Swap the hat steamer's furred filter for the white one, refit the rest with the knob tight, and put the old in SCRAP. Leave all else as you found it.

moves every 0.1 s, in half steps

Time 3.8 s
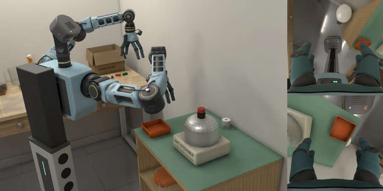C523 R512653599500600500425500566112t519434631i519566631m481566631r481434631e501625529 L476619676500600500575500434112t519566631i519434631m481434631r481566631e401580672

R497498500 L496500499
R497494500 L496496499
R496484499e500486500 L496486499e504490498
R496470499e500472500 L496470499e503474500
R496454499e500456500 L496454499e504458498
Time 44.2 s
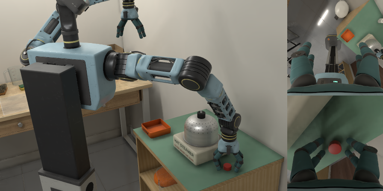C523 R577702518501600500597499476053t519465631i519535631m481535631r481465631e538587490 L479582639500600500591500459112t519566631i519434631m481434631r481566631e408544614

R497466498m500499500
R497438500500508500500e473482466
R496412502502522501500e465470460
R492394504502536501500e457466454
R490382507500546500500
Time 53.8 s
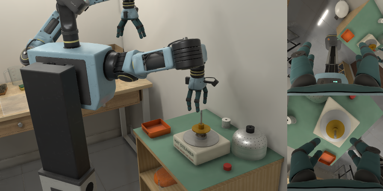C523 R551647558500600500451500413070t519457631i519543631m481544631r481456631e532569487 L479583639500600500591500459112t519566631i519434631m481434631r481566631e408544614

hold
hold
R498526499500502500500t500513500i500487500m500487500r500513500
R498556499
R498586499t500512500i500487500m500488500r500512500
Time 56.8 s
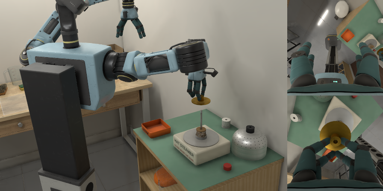C523 R552639566500600500450500413019t519483631i519519631m481506627r481494627e535572490 L479582639500600500591500459112t519566631i519434631m481434631r481566631e408544614

R508542618
R507564619
R503582614
R504592607
R502602598e511602600
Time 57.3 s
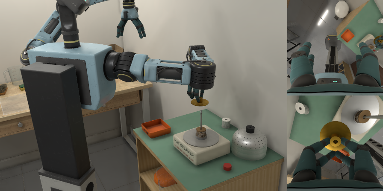C523 R554654589499600499450499413019t519483631i519519631m481506627r481494627e547595511 L479582639500600500591500459112t519566631i519434631m481434631r481566631e408544614

R503612591e500588594
R503618581
R502624571
R500630557
R500634544
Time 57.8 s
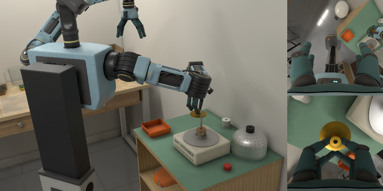C523 R555678605498600499450499414019t519483631i519519631m481506627r481494627e546612528 L479582639500600500591500459112t519566631i519434631m481434631r481566631e408543614

R499630532
R499616519
R499592509
R499566502
R498542499
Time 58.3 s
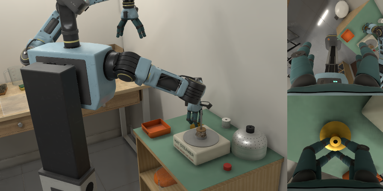C523 R555699608499600500450499414019t519483631i519519631m481506627r481494627e541621536 L479582639500600500591500459112t519566631i519434631m481434631r481566631e408543614

hold
hold
hold
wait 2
Rt500509497i500487495m500495497r500505497
R498500499t500499500i500499500m500499500r500499500
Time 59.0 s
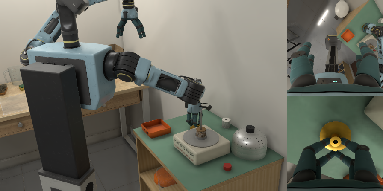C523 R555700609500600500450500413020t519483631i519520631m481506627r481494627e541622537 L479582639500600500591500459112t519566631i519434631m481434631r481566631e408544614

R498498499t500498500i500502500m500502500r500498500
R497492498t500496500i500504500m500504500r500496500
R497474498t500490500i500510500m500514502r500487502
R497450498500502500500t500478499i500521499m500527503r500473503
R498418496502506504500t500470499i500529499m500538503r500463503
R499390492504510508500t500472500i500527499m500537502r500464502
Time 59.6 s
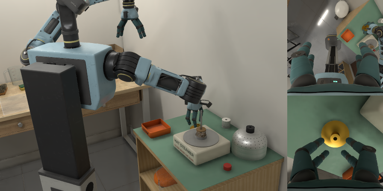C523 R555694608500600500449500414061t519461631i519539632m481530631r481470631e542620535 L479582639500600500591500459112t519566631i519434631m481434631r481566631e408543614

R500372483506514512500t500483500r500475500
R500364473508516513500
R501364461508516513500i500503500r500494500
R499366450508516513500m500503500r500497500
R500372436508518513500
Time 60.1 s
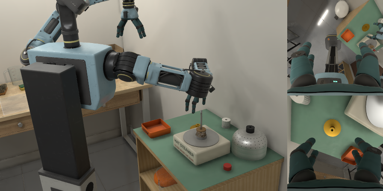C523 R556668603492599506440500420095t519444631i519556631m481555631r481445631e547608524 L479582639500600500591500459112t519566631i519434631m481434631r481566631e408543614

R499380423508518513500
R501390407511518513500
R501402397511516513500
R502416385511516513500
R502430375509516511500e439366394
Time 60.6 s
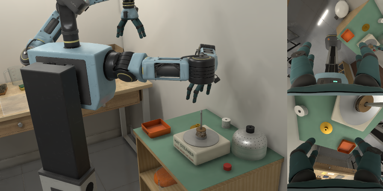C523 R557647585486598515431501428095t519444631i519556631m481556631r481444631e545586503 L479582639500600500591500459112t519566631i519434631m481434631r481566631e408544614

R502448368509518511500
R502466362511518513500
R502488365511518513500
R502508375510516510500
R502526405509514509500
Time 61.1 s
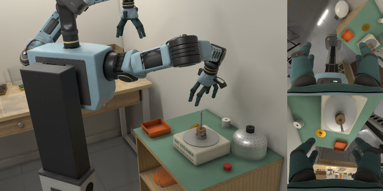C523 R557641559481595524423500436096t519444631i519556631m481556631r481444631e528566484 L479582639500600500591500459112t519566631i519434631m481434631r481566631e408544614

R502534437505510506500
R500528466
R499516484
hold
hold
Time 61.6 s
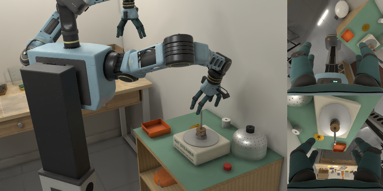C523 R558646551479594527420499440096t519444631i519556631m481556631r481444631e524564481 L479583639500600500591500459112t519566631i519434631m481434631r481566631e408544614

hold
R497526498501500498500t500506500i500494500m500495500r500506500
R497556498t500512500i500488500m500489500r500512500
R498590499t500512500i500488500m500489500
R498612499t500512500i500488500m500489500r500511500
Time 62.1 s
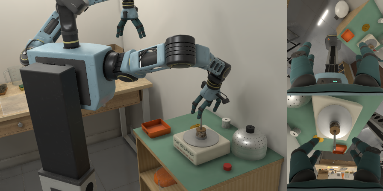C523 R558653551479594528420500440076t519454631i519547631m481548631r481453631e526566483 L479582639500600500591500459112t519566631i519434631m481434631r481566631e408544614

R497622498t500512500i500488500m500489500r500511500
R497620498t500512500i500488500m500489500r500511500
R494602498t500512500i500488500m500489500r500512500
R497582498t500512500i500488500m500488500r500512500
R497556498t500512500i500488500m500488500r500512500
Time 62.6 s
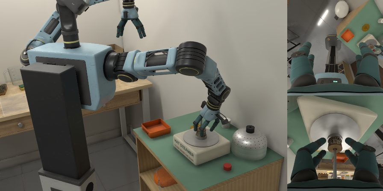C523 R558676551479594528420500440042t519472631i519530631m481533632r481469631e535574489 L479582639500600500591500459112t519566631i519434631m481434631r481566631e408544614

R497536498t500506500i500489500m500488500r500512500
Rt500504500i500494500m500494500r500500499
R496508499t500502499i500498499m500497499r500503499
Rt500506498i500493497m500490497r500511497
Rt500510497i500486495m500482495r500520495
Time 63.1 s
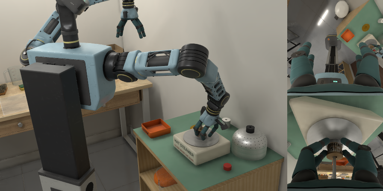C523 R558680551479594528420500440022t519481630i519520630m481527631r481472631e536576490 L479582639500600500591500459112t519566631i519434631m481434631r481566631e408544614

Rt500512495i500482493m500477492r500525492
hold
Rt500504498i500494497
Rt500500501i500500501m500480494r500521494
Rt500494503i500508504m500488497r500513497
Rt500489505i500514506m500493500r500508500
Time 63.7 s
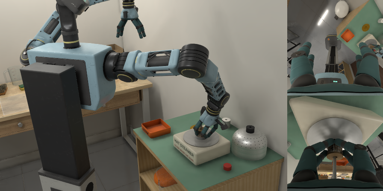C523 R558681551479594528420500440001t519490628i519507626m481526631r481473631e536576490 L479582639500600500591500459112t519566631i519434631m481434631r481566631e408544614

Rm500492500r500510500
R497498498t500494502m500490500r500511500
R497494498m500488498r500513498
R496490499m500487498r500515498e496504492
R497486500m500486497r500516497
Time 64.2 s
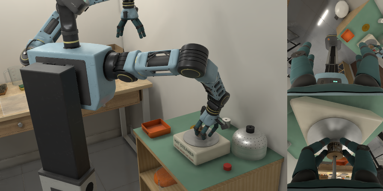C523 R558680551479594528420500440022t519480631i519519631m481526633r481472633e536576490 L479582639500600500591500459112t519566631i519434631m481434631r481566631e408544614

R497480500m500485496r500518496
R497476498m500483496r500519495
R497460498m500482495r500520494
R497436498m500481494r500521493
R496412499m500480494r500523493
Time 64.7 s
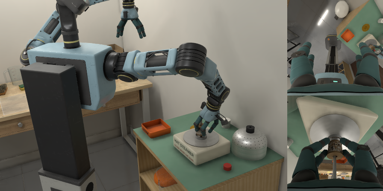C523 R558674551480594527420500440022t519480631i519519631m481526633r481473633e534574487 L479582639500600500591500459112t519566631i519434631m481434631r481566631e408544614

R496394499m500478493r500524492
R496384499m500477492r500525491
R496380499m500476492r500526491
R496382499m500475491r500527490
R496390499m500474490r500528489e468482479
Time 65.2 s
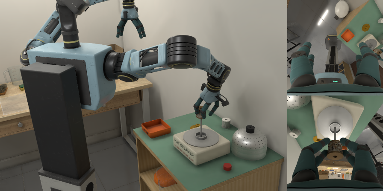C523 R558651551480594527420501440023t519480631i519519631m481526633r481473633e525565482 L479582639500600500591500459112t519566631i519434631m481434631r481566631e408544614

R494406508m500473490r500529488
R488430526m500472489r500530488
R481462553m500470488r500531487
R472496586m500469488r500531487
R465526608m500467487r500532486
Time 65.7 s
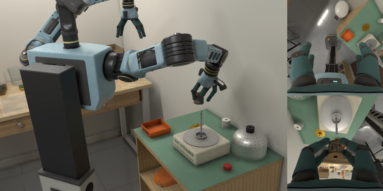C523 R556639558480594527420500440023t519480631i519519631m481527633r481475632e525564482 L479582639500600500591500459112t519566631i519434631m481434631r481566631e408544614

R461550620m500466486r500533485
R460564622m500465485r500534485
R460574619m500464484r500535484
R461580615m500463483r500536483
R462584613m500462482
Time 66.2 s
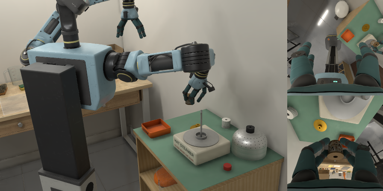C523 R549652582479594526421499439023t519480631i519519631m481527633r481475632e541577497 L479582639500600500591500459112t519566631i519434631m481434631r481566631e408544614

R464590610m500461481r500537482
R464594607m500460481r500538481
R464600603r500539481
R465604598m500459480r500540480e503616594
R467610592
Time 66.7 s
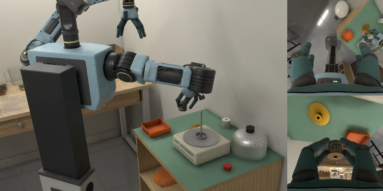C523 R542671604479594527420499440023t519480631i519519631m481527632r481475632e547603514 L479582639500600500591500459112t519566631i519434631m481434631r481566631e408544614

R470616585m500458479r500541480
R475616571m500457479r500541479
R481610550r500542479
R486592532
R491570513
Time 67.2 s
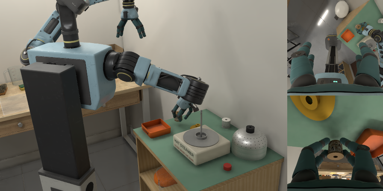C523 R538693618479594527420499440023t519480631i519519631m481527632r481475632e543619529 L479582640500600500591500459112t519566631i519434631m481434631r481566631e408543614

R495546504
hold
hold
hold
hold
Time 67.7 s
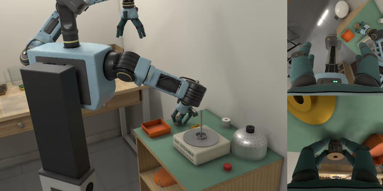C523 R538699618479594527420500440023t519480631i519519631m481527632r481475632e541622531 L479582639500600500591500459112t519566631i519434631m481434631r481566631e408543614

R498502499t500489500i500512500m500466484r500532484
Rt500477500i500524500m500478490r500521490
Rt500469500i500532500m500490497r500508497
Rm500495498r500504498
Rm500501500r500499500
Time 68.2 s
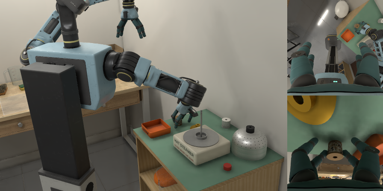C523 R538699618479594527420500440084t519449632i519549632m481527631r481472631e541622531 L479582639500600500591500459112t519566631i519434631m481434631r481566631e408544614

Rm500505500r500495501
Rm500510501r500491501
Rm500514501r500486501
Rm500519500r500481500
Rm500517499r500484499
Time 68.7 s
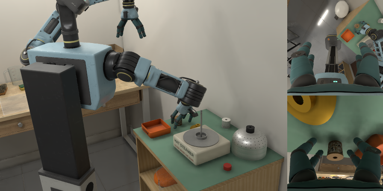C523 R538700618480594527420500440089t519447632i519553631m481544632r481456632e541622531 L479582639500600500591500459112t519566631i519434631m481434631r481566631e408543614

Rm500512499r500488499
R498492499t500504500i500496500m500498499r500502499
R498474499m500496500r500504500
R498454499500502500500i500496500
R502436497500508500500t500504500i500496500m500497500r500503500
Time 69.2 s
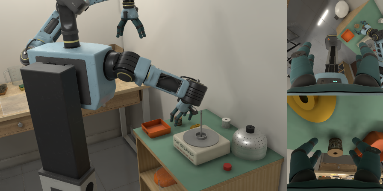C523 R538695618480594528420500440082t519451631i519549631m481546631r481454631e542621530 L479582639500600500591500459112t519566631i519434631m481434631r481566631e408543614

R511434495500516500500i500496500
R527444490500528500500t500504500i500496500
R541458488500538500500i500495500m500495500r500505500
R552472483500544500500t500500499i500499500m500499500r500501500
R557480483500548500500t500503500i500495500m500494500r500506500
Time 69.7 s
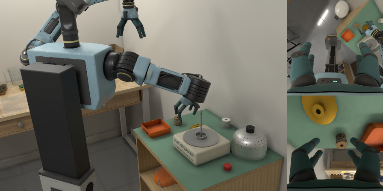C523 R545686616487594531408500460073t519455631i519544631m481543631r481457631e544615526 L479582639500600500591500459112t519566631i519434631m481434631r481566631e408543614

R560486482500548500500t500501500i500500499m500502500r500498500
R560488482500548500500i500501500m500502500r500498500
R560490482500548500500t500499500i500502500
R560492482501548498500
R560492482501548498500
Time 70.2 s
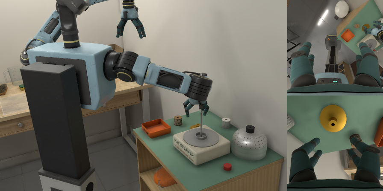C523 R558684613498594534400500493073t519456631i519545631m481544631r481456631e545612522 L479582639500600500591500459112t519566631i519434631m481434631r481566631e408543614

R560494482500548500500
R562496483500550500500
R562498483500550500500
R560498482501548498500
R560498482501548498500
